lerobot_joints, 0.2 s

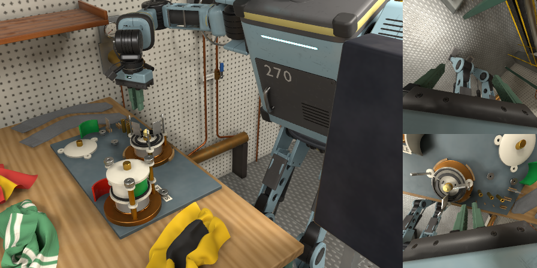R joints 98 80 -79 123 87 -89 22, 380 -388 957, 0 1 -100, 35 -94 -1, 12. L joints -25 8 3 137 -156 84 -155, 153 221 708, 8 -29 -95, 37 -88 30, 110. Torso joints 448. Base. Camera 976 542 1487, -59 -63 -51, -72 69 -3
{"right_j1.pos": 98.0, "right_j2.pos": 80.3, "right_j3.pos": -78.8, "right_j4.pos": 123.2, "right_j5.pos": 87.3, "right_j6.pos": -89.1, "right_j7.pos": 22.4, "right_grip.pos": 11, "left_j1.pos": -25.4, "left_j2.pos": 7.8, "left_j3.pos": 2.8, "left_j4.pos": 136.7, "left_j5.pos": -155.9, "left_j6.pos": 83.8, "left_j7.pos": -154.6, "left_grip.pos": 100, "t1.pos": 448.3, "forward.pos": 0.0, "left.pos": 0.0, "turn_left.pos": 0.0}

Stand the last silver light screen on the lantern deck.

{"right_j1.pos": 95.9, "right_j2.pos": 83.7, "right_j3.pos": -78.8, "right_j4.pos": 116.9, "right_j5.pos": 86.5, "right_j6.pos": -86.8, "right_j7.pos": -6.3, "right_grip.pos": 14, "left_j1.pos": -25.4, "left_j2.pos": 7.8, "left_j3.pos": 2.8, "left_j4.pos": 136.7, "left_j5.pos": -155.9, "left_j6.pos": 83.8, "left_j7.pos": -154.6, "left_grip.pos": 100, "t1.pos": 448.3, "forward.pos": -0.2, "left.pos": -0.1, "turn_left.pos": 0.0}
